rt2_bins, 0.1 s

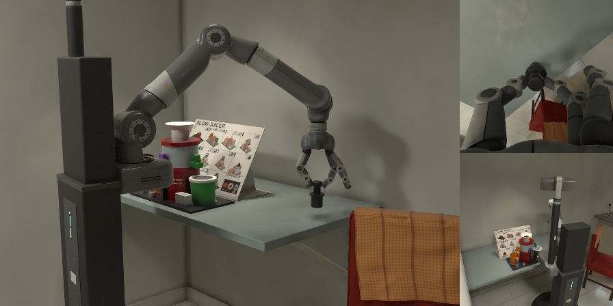R 616 -258 860, 1 0 -100, 76 -65 1, 27, tips 0 -27 175, 30 98 175, 0 24 178, -30 99 175. Base. Camera -757 -1759 1317, 55 82 -17, 83 -56 -1

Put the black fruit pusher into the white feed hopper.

0 122 139 142 128 128 129 234 128 128 128 128 127 129 128 128 128 128 127 128 128 128 128
